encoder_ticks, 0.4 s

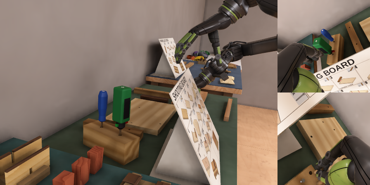R joints 72 10 -94 91 32 -61 66, 498 108 82, 11 5 -99, 86 50 11, 0, tips 14 38 124, 23 49 125, 7 54 125, -10 41 63, -22 39 57. L joints 85 83 -62 117 73 -84 44, 440 396 321, 1 0 -100, -98 -20 -1, 96, tips 15 12 123, 21 -106 124, 4 -106 125, -13 -107 122, -28 -104 102. Torso joints 447. Base. Camera 362 1138 408, 32 -91 -26, -94 -34 7
2867,2161,974,3088,2413,1359,2796,0,14,38,124,23,49,125,7,54,125,-10,41,63,-22,39,57,3012,2989,1346,3380,2882,1092,2551,96,15,12,123,21,-106,124,4,-106,125,-13,-107,122,-28,-104,102,447,0,0,2048

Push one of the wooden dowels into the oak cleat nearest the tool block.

2891,2171,971,3107,2434,1350,2802,0,15,40,124,24,52,125,7,53,125,-10,41,64,-21,39,57,3012,2989,1346,3379,2882,1092,2550,96,15,12,123,21,-106,124,4,-106,125,-13,-107,122,-28,-104,102,447,0,0,2048
